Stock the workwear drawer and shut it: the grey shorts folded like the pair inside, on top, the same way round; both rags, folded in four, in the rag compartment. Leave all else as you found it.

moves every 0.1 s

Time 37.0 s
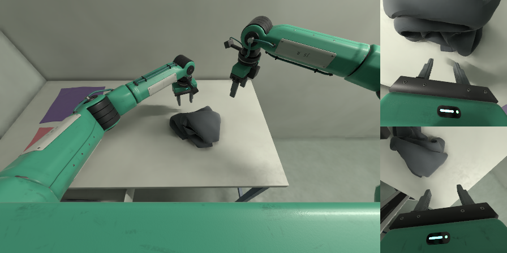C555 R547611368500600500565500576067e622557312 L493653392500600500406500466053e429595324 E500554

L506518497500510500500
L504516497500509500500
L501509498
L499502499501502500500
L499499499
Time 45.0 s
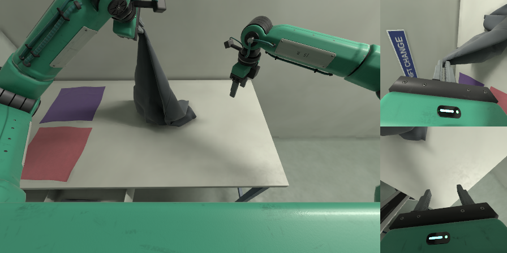C555 R547611368500600500565500576067e623557312 L460555384501562578481577439007e385571316 E500554

L506455490512497496500
L507454489512498495500
L507454489512498496500
L507455488512497496500
L508454488513497496500
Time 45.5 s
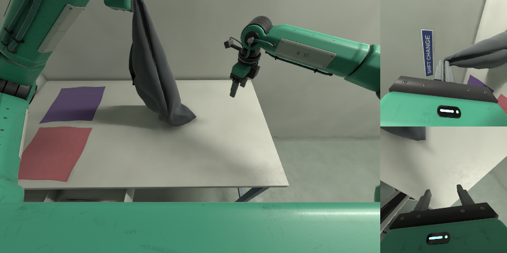C555 R547611368500600500565500576067e623557312 L463531378501544590490589456003e389562319 E500554

L509454488513498495500
L510454488512498495500
L510453487512498496500
L510456487512498496500
L506472491508498497500
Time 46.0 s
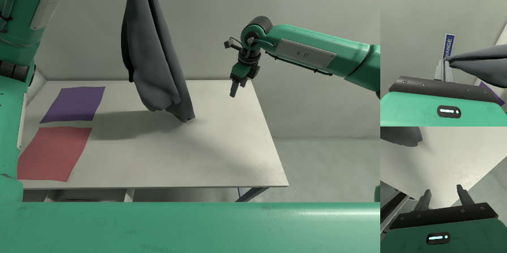C555 R547611368500600500565500576067e623557312 L469507372500523597499597477003e396551323 E500554

hold
hold
hold
hold
hold
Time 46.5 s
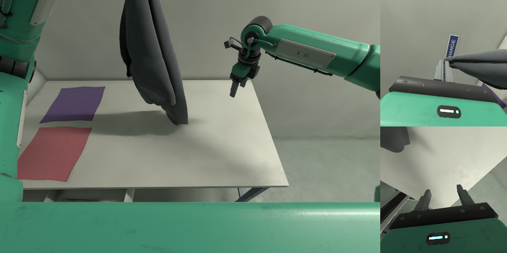C555 R547611368500600500565500576067e623557312 L469505372499521598500598479003e397550323 E500554

L500498498501500500500
L500499498
L500499498
hold
hold
